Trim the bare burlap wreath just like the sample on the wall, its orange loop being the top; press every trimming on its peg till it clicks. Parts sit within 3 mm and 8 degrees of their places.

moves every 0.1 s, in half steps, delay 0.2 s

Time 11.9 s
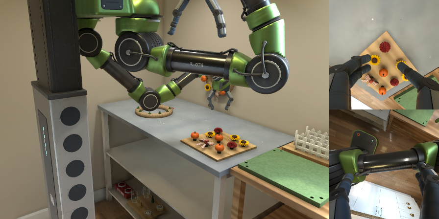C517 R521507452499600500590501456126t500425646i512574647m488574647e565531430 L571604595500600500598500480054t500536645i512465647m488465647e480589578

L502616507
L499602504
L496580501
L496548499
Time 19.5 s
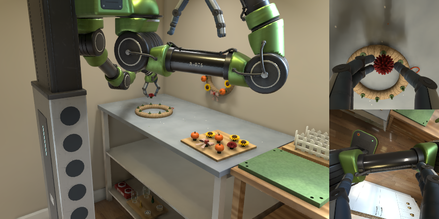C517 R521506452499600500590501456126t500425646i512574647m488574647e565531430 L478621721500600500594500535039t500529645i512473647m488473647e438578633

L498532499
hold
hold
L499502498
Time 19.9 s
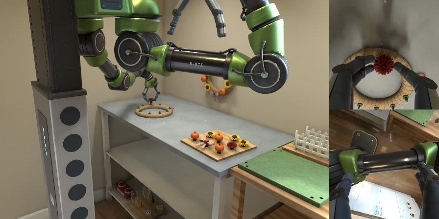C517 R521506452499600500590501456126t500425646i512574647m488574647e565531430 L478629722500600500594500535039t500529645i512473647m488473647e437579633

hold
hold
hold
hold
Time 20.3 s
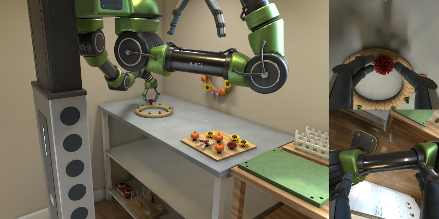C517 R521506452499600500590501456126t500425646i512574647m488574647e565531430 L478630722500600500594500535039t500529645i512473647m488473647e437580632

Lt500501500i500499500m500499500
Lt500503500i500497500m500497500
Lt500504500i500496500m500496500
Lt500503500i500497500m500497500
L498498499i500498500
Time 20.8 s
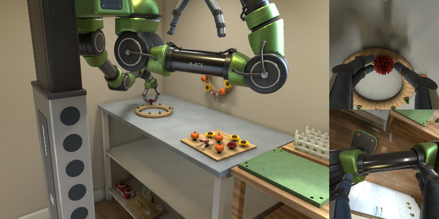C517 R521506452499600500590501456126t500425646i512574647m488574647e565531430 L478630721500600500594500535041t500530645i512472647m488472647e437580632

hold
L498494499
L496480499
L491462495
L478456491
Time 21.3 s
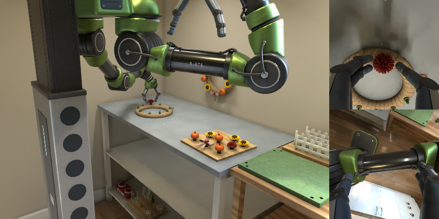C517 R521506452499600500590501456126t500425646i512574647m488574647e565531430 L478630722500600500594500535046t500532645i512469647m488469647e437580632

L463460485
L457476483
L459490483
L472506487
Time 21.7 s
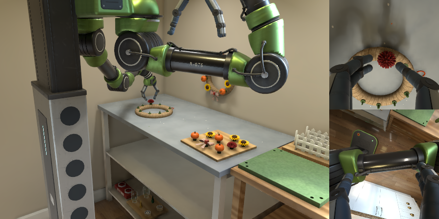C517 R521506452499600500590501456126t500425646i512574647m488574647e565531430 L475625721500600500594500535046t500532645i512469647m488469647e436581632

L483516493
L495528496
L499536498
L499536498t500501501
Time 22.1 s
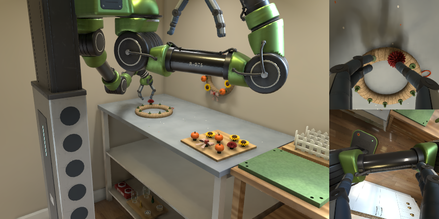C517 R521506452499600500590501456126t500425646i512574647m488574647e565531430 L470624719500600500594500535046t500532645i512469647m488469647e433584630

hold
hold
Lt500503502
L494532498
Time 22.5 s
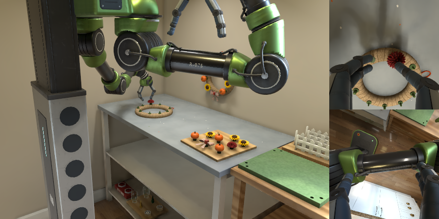C517 R521507451499600501590501456126t500425646i512574647m488574647e565531431 L471625719502600502594498535045t500531644i512469647m488469647e433584629

Lt500504503
L495516494t500512503i500493500m500493500
L498488491t500514503
L511466476t500515502
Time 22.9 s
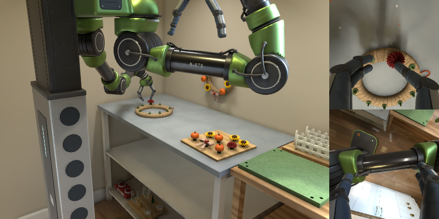C517 R521507451499600501590501456126t500425646i512574647m488574647e566531431 L471625719503600502594496534044t500530644i512469647m488469647e433584629

L530448457496504505500t500513501
L546438430499506504500t500501499
L561450403499510502500t500495499
L573468384500512500500t500494499
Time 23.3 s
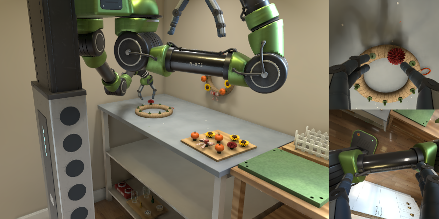C517 R521506453499600500590501456126t500425646i512574647m488574647e565531431 L472622716501600500594499534065t500545647i512462647m488463647e434586628

L579486376498514499500
L582496374498514499500
L584500373498514499500
L584500373498516499500
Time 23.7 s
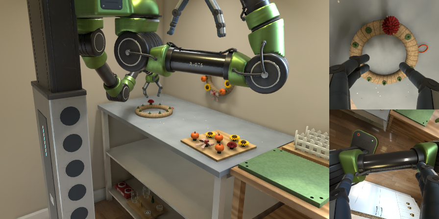C517 R521506452499600500590501456126t500425646i512574647m488574647e565531430 L483615699500600501596499528061t500540646i512462647m488462647e438593619

L582500372498516499500
L582498372498518499500
L582500372498518499500
L584500373498518499500
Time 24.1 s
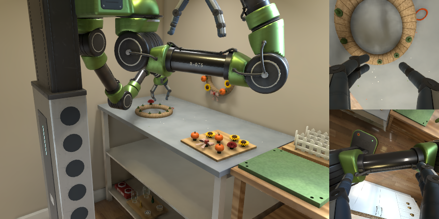C517 R521506452499600500590501456126t500425646i512574647m488574647e565531430 L497616679500600501598500520060t500540646i512462647m488462647e442600608

L584500373500518500500
L584500373500518500500
L582498372500518500500
L582500372498518499500
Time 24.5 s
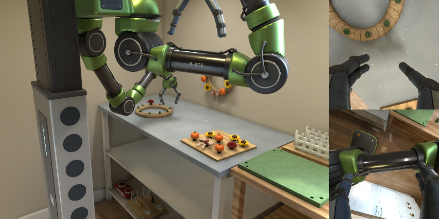C517 R521506452499600500590501456126t500425646i512574647m488574647e565531430 L510616658500600500599500510060t500540646i512462647m488462647e446603598

L582498372498520499500
L582500372498520499500
L582500374498520499500
L582500374498518499500
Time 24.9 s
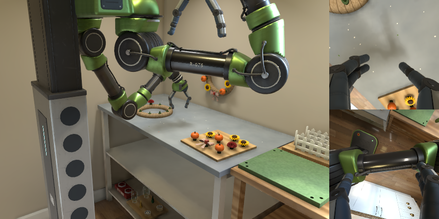C517 R521506452499600500590501456126t500425646i512574647m488574647e565531430 L522616640500600501600500501060t500540646i512462647m488462647e450605589

L582498372498518499500
L582498372501518498500
L584500373499520498500
L582504374501518498500
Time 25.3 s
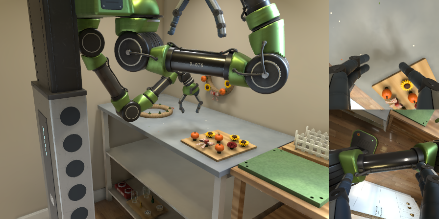C517 R521506452499600500590501456126t500425646i512574647m488574647e565531431 L538616616499600500599501489060t500540646i512462647m488462647e456605582

L581510376498518499500
L571516390498516499500
L556526410499512498500
L537526440499508498500
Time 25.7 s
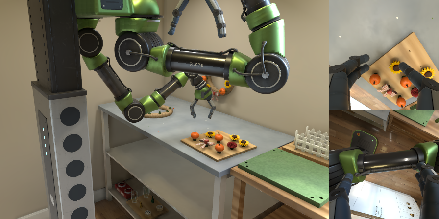C517 R521506452499600500590501456126t500425646i512574647m488574647e565531431 L551616596500600500598500479060t500540646i512462647m488462647e463603576

L518518468
hold
hold
L498500499500500500500
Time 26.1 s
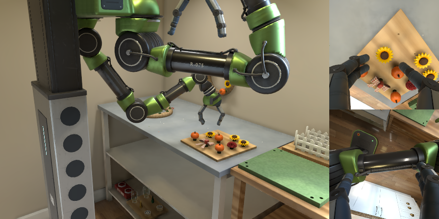C517 R521507452499600500590501456126t500425646i512574647m488574647e565531431 L559620584500600500596500474060t500540646i512462647m488462647e466602572

hold
hold
L498534501
L498566501
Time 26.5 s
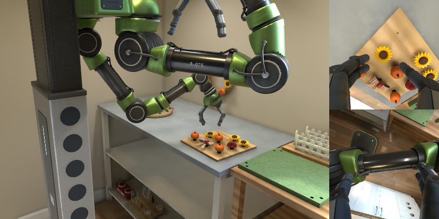C517 R521506452499600500590501456126t500425646i512574647m488574647e565531431 L559621583500600500596500473060t500540646i512462647m488462647e466602571

L496582501
L496570501
L496544499
hold
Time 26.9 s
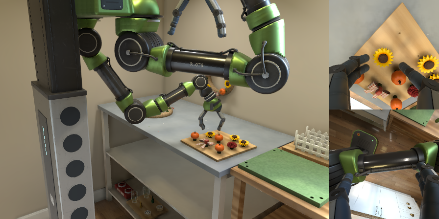C517 R521506452499600500590501456126t500425646i512574647m488574647e565531431 L560629583500600500596500473060t500540646i512462647m488462647e464603571

hold
hold
hold
L498498501
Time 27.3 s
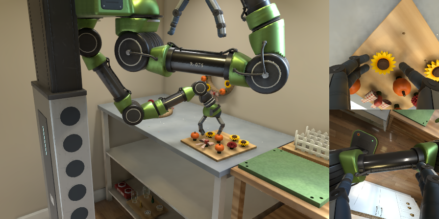C517 R521506452499600500590501456126t500425646i512574647m488574647e565531431 L559634583500600500596500473060t500540646i512462647m488462647e462604570

hold
L497498503
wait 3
Lt500496500i500504500m500504500
L495500503t500495500i500505500m500505500
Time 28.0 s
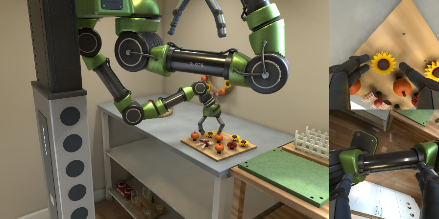C517 R521506452499600500590501456126t500425646i512574647m488574647e565531431 L559634583500600500596500473060t500540646i512462647m488462647e462604571

Lt500495500i500505500m500505500
L495494503t500495500i500505500m500505500
L496466501t500495500i500505500m500505500
L494434505t500495500i500505500m500505500
L486412512t500499500i500501500m500501500
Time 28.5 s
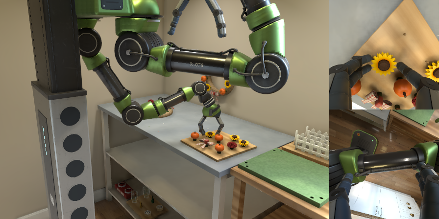C517 R521506452499600500590501456126t500425646i512574647m488574647e565531431 L559634584500600500596500473051t500535646i512466647m488467647e461604571

L475410526500498500500t500498499
L457420546500494500500
L441434564500492500500
L423454581500490500500t500499500
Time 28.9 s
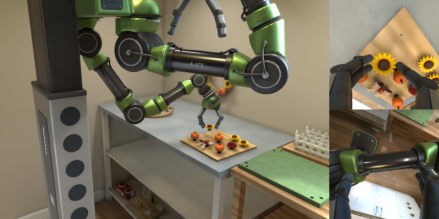C517 R521507452499600500590501456126t500425646i512574647m488574647e565531431 L558623585500600500596500473048t500533646i512469647m488468647e464603572

L412472597500490500500
L404486605499488502500
L400494610499488502500
L397496611499486502500
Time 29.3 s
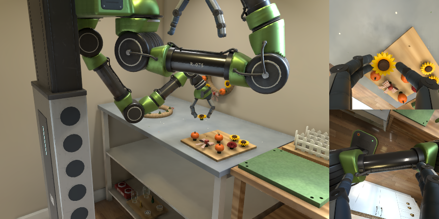C517 R521506452499600500590501456126t500425646i512574647m488574647e565531431 L547614597501600500598499478047t500533646i512469647m488468647e460604576

L397498611502486501500
L397500611502486501500
L397500611502486501500
L397500611499484502500m500502500
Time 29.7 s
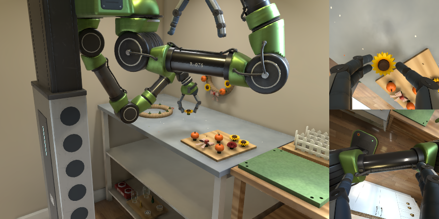C517 R521506452499600500590501456126t500425646i512574647m488574647e565531431 L532613615501600500599499486047t500533646i512469647m488468647e452607582

L397498611499484502500
L397498611500484500500
L396500611500484500500
L397500611500486500500
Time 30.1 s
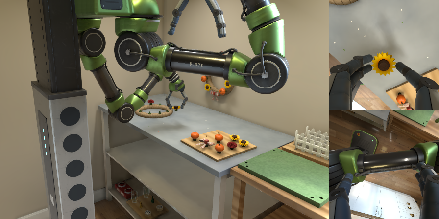C517 R521506452499600500590501456126t500425646i512574647m488574647e565531430 L516614633500600500600500494047t500533646i512469647m488468647e446608587

L397500611501486502500
L397498611501486502500
L397498611502484501500
L397500611500484500500
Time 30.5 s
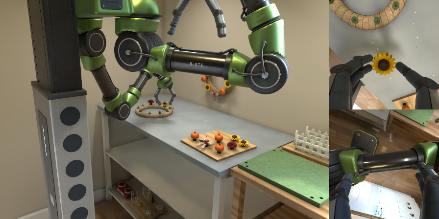C517 R521506452499600500590501456126t500425646i512574647m488574647e565531430 L499614651501600499600499502047t500533646i512469647m488468647e440607594

L397498611500486500500t500498500i500501500
L397500611500486500500
L397498611502486501500
L398500609502486501500
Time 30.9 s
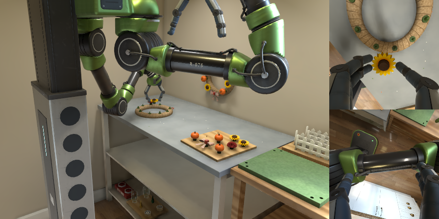C517 R521506452499600500590501456126t500425646i512574647m488574647e565531430 L483614670500600499599500511047t500532646i512469647m488469647e436604602

L401500606502488501500
L414502591502490501500
L430502573
L457502546502496501500
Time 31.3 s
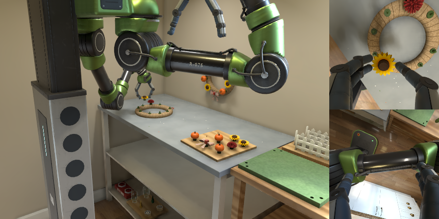C517 R521506452499600500590501456126t500425646i512574647m488574647e565531430 L467614688500600499598500518046t500532646i512469647m488468647e430600612

Lt500499500
L492500506
hold
hold
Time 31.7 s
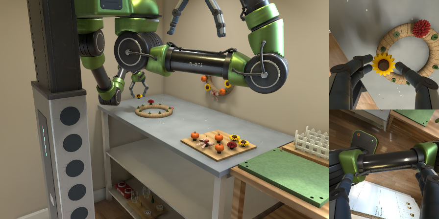C517 R521506452499600500590501456126t500425646i512574647m488574647e565531430 L459614698500600500598500521046t500532646i512469647m488468647e427596618

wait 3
L499498498
hold
hold
L499500498
hold
hold
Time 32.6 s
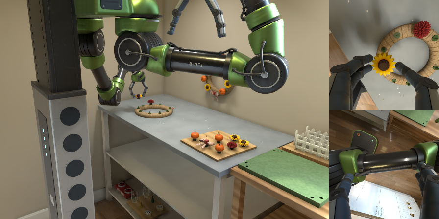C517 R521506452499600500590501456126t500425646i512574647m488574647e565531431 L459614697500600500598500521046t500532646i512469647m488469647e427596617

L496514505
L495530511i500502499m500502499
L493550510
L496560507i500501500
L498560501
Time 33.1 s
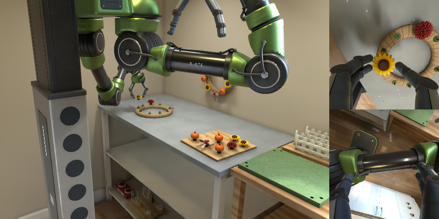C517 R521506452499600500590501456126t500425646i512574647m488574647e565531431 L458617698500600500598500521045t500532646i512470646m488469647e427597617

L498554499
L499542498
L498532499500500500500
L498518499
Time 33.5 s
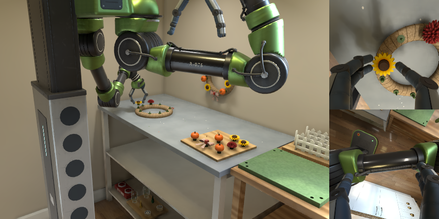C517 R521506452499600500590501456126t500425646i512574647m488574647e565531431 L458627699500600500598500521045t500532646i512470647m488469646e426598615

hold
hold
hold
hold
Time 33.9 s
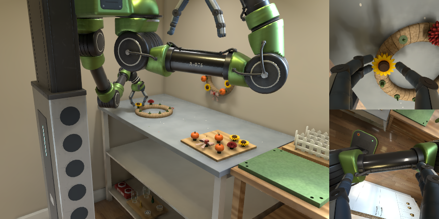C517 R521506452499600500590501456126t500425646i512574647m488574647e565531431 L458630699500600500598500521045t500532646i512470647m488469646e426599614

Lm500501500
Lt500501500i500499500m500499500
Lt500503500i500497500m500497500
Lt500504500i500496500m500496500
Lt500504500i500496500m500496500
Li500497500
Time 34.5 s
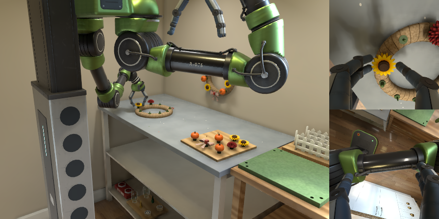C517 R521506452499600500590501456126t500425646i512574647m488574647e565531431 L458630699500600500598500521048t500533646i512468647m488468646e426599614

hold
L498496499
L496486499
L490474497
L475470494
L459472490
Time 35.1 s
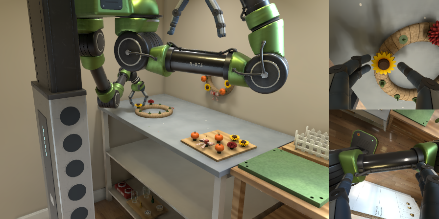C517 R521506452499600500590501456126t500425646i512574647m488574647e565531431 L458630699500600500598500521054t500537646i512465647m488465646e426599614

L450482487
L452494487
L465508492
L482518497
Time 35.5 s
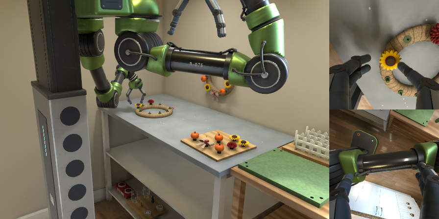C517 R521506452499600500590501456126t500425646i512574647m488574647e565531431 L454626698500600500598500521054t500537646i512465647m488465646e424599614

L492528500
L498536499
L498538499
L496536499
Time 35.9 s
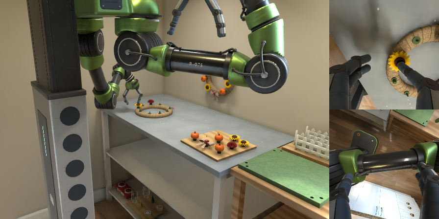C517 R521506452499600500590501456126t500425646i512574647m488574647e565531431 L449626697501600500598499521054t500536645i512465647m488465646e422600613

hold
hold
hold
Lt500501502
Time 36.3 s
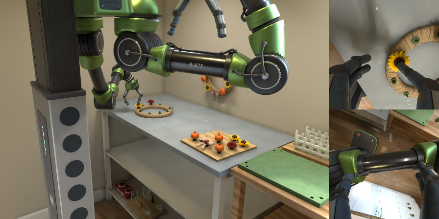C517 R521507451499600501590501456126t500425646i512574647m488574647e566531431 L449627697503600502598496521054t500536644i512465647m488465646e422601612

L497516497t500504502i500497500m500497500
L499488498t500505502
L510464488t500505502
L526442476498502508500
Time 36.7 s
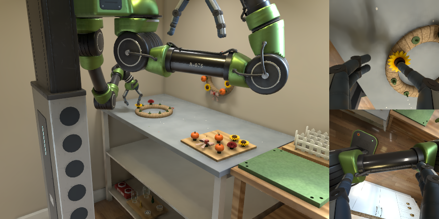C517 R521507451499600501590501456126t500425646i512574647m488574647e566531431 L449627697503600502598496521056t500537645i512464647m488464646e422601612

L549432456499506504500t500501500
L568442435499508502500t500499499
L588460418500510500500t500498499
L601478409500512500500
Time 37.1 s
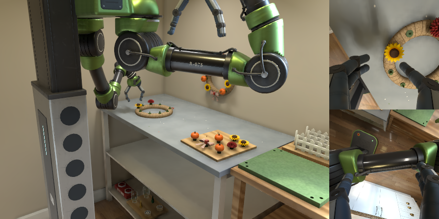C517 R521506453499600500590501456126t500425646i512574647m488574647e565531431 L454619693500600500598500520061t500541646i512462647m488462646e424600613

L606492407498512499500
L608498405498514499500
L606500405498514499500
L607498403500514500500
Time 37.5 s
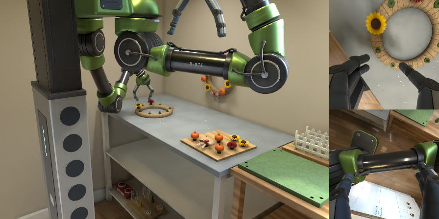C517 R521506452499600500590501456126t500425646i512574647m488574647e565531431 L470616679500600500599500514060t500539645i512462647m488462646e430603606

L607498403500514500500
L607500403498514499500
L608500405498516499500
L608500405499516498500
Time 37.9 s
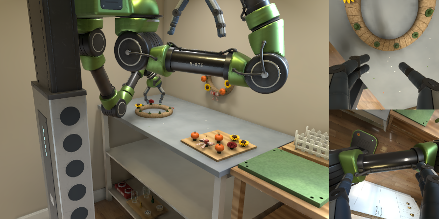C517 R521506452499600500590501456126t500425646i512574647m488574647e565531431 L487616663499600501600500506060t500539645i512462647m488462646e435606598

L608500405501516498500
L607498403501514498500
L607498403500514500500
L607498403498514499500
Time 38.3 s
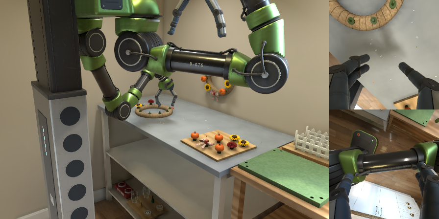C517 R521506452499600500590501456126t500425646i512574647m488574647e565531431 L505616647500600500600500497060t500539645i512462647m488462646e441607592

L606500405498514499500
L606500405499514498500
L606500405499514498500
L606498405501514498500
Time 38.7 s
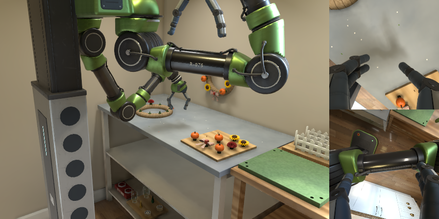C517 R521506452499600500590501456126t500425646i512574647m488574647e565531431 L520616633499600500599501490060t500539645i512462647m488462646e448607588

L606498405501514498500
L606498405501512498500
L606498405499512498500
L608498405499512498500
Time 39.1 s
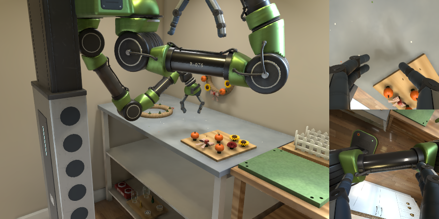C517 R521506452499600500590501456126t500425646i512574647m488574647e565531431 L540616616500600500598501481060t500539645i512462647m488462646e457604584

L606500405499512498500
L606498405501510498500
L606498405501510498500
L606500405501510498500
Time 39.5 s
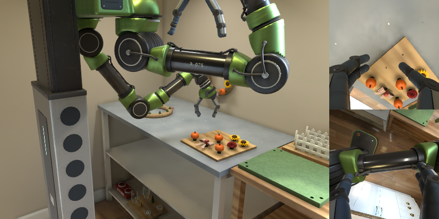C517 R521506452499600500590501456126t500425646i512574647m488574647e565531431 L558616600500600500597500475060t500539645i512462647m488462646e467600580

L606504405499510498500
L604508406499508498500
L592516417501508498500
L572524434
